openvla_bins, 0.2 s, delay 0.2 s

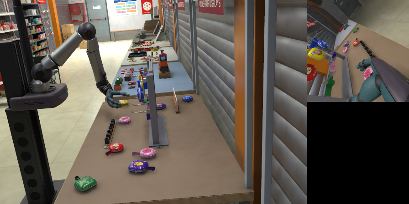R -172 -12 1749, 92 23 -33, -40 58 -71, 85, tips 15 -3 124, 23 97 126, 7 97 126, -10 41 66, -22 39 60. Base. Camera 617, -9 -95 -30

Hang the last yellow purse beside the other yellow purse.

120 128 164 166 128 163 225 128 128 128 128 128 128 128 128 128 128 128 128 128 128 128 128 128 128
